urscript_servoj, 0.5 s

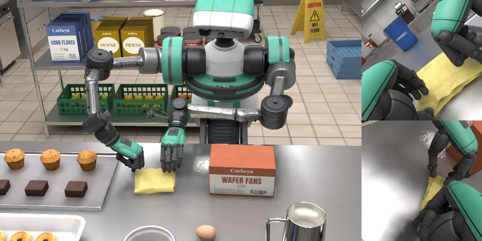R joints -58 118 54 83 140 -73 -90, 496 -308 13, -1 -1 -100, -9 100 -1, 0, tips 21 44 80, 18 46 124, 6 44 74, -10 40 66, -23 38 60. L joints 82 -4 -89 93 13 -92 88, 495 -191 23, 40 -5 -92, -91 9 -40, 21, tips 15 -29 124, 21 -64 126, 4 -65 126, -13 -64 122, -27 -67 109. Torso joints 218. Camera 1702 -12 872, -87 -9 -48, -8 100 -4
servoj([-1.0150, 2.0536, 0.9467, 1.4498, 2.4477, -1.2770, -1.5634]) # right
rq_move(255) # right
set_thumb([0.021, 0.044, 0.080]) # right
set_index([0.018, 0.046, 0.124]) # right
set_middle([0.006, 0.044, 0.074]) # right
set_ring([-0.010, 0.040, 0.066]) # right
set_little([-0.023, 0.038, 0.060]) # right
servoj([1.4314, -0.0701, -1.5515, 1.6222, 0.2202, -1.6030, 1.5335]) # left
rq_move(201) # left
set_thumb([0.015, -0.029, 0.124]) # left
set_index([0.021, -0.064, 0.126]) # left
set_middle([0.004, -0.065, 0.126]) # left
set_ring([-0.013, -0.064, 0.122]) # left
set_little([-0.027, -0.067, 0.109]) # left
set_torso([0.218])

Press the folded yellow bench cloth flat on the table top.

servoj([-0.9566, 2.0533, 0.8921, 1.4506, 2.4718, -1.2891, -1.5745]) # right
rq_move(254) # right
set_index([0.017, 0.048, 0.124]) # right
set_middle([0.006, 0.044, 0.075]) # right
set_ring([-0.010, 0.040, 0.067]) # right
servoj([1.4388, -0.0468, -1.5246, 1.6489, 0.2283, -1.6121, 1.5096]) # left
rq_move(197) # left
set_thumb([0.015, -0.029, 0.125]) # left
set_index([0.021, -0.065, 0.126]) # left
set_little([-0.028, -0.067, 0.109]) # left
